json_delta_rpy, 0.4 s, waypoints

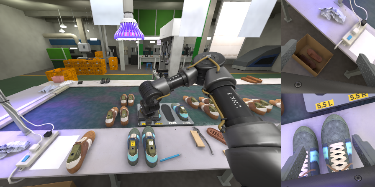R 542 -263 146, 40 -17 -90, -38 -93 1, 84. L 428 512 272, 77 11 -62, 19 -98 5, 110. Base. Head -24 26. Camera 134 -37 577, 82 -36 -44, -41 -91 0

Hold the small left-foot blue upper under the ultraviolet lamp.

{"right": {"position": {"x": -44.7, "y": 121.9, "z": -9.7}, "rotation": {"roll": 0.7, "pitch": 0.3, "yaw": 0.5}}, "left": {"position": {"x": -0.2, "y": 0.2, "z": -0.1}, "rotation": {"roll": 0.0, "pitch": 0.0, "yaw": -0.1}}}
